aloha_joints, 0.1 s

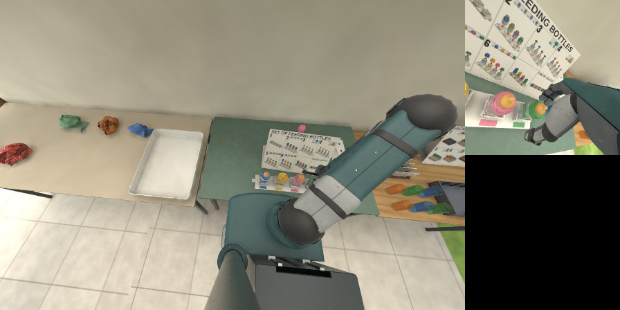R joints 44 49 135 -34 -17, 334 -260 203, -19 -6 -98, 85 -51 -14, 66, tips 15 6 124, 24 88 125, 6 87 125. Torso joints 924. Base. Camera 4 179 1037, 46 4 -88, 9 -100 0
[0.773, 0.861, 2.356, -0.600, -0.296, 0.69, 0.015, 0.006, 0.124, 0.024, 0.088, 0.125, 0.006, 0.087, 0.125, 0.924, 0.000, 0.000, 0.000]

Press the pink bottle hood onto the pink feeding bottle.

[0.694, 0.886, 2.378, -0.677, -0.529, 0.69, 0.015, 0.006, 0.124, 0.024, 0.088, 0.125, 0.006, 0.088, 0.125, 0.924, 0.000, 0.000, 0.000]
